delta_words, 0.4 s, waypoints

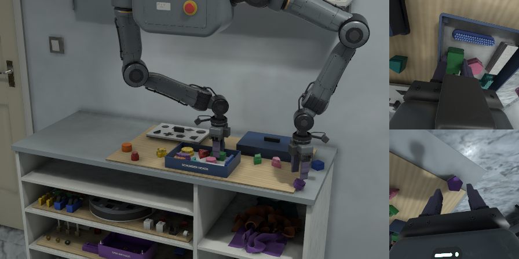R 396 859 1889, 0 100 0, 31 0 -95, 59. L 104 879 2126, 0 100 0, -38 0 -92, 35. Base. Camera 928, 0 34 94, 100 -1 0

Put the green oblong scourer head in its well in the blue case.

L down 7 close 34
